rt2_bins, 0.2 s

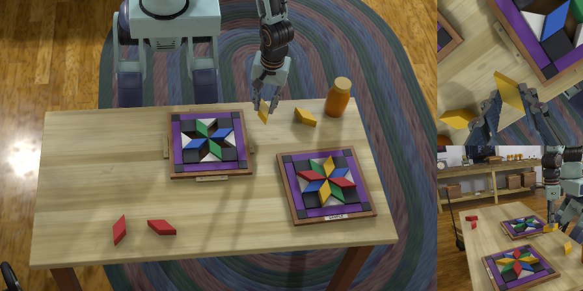R 333 276 89, 0 0 -100, -34 -94 -1, 31. Base. Camera 1348 -12 1334, -57 9 -81, 10 99 4

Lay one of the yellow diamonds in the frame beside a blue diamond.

0 147 96 134 128 129 111 209 128 128 128
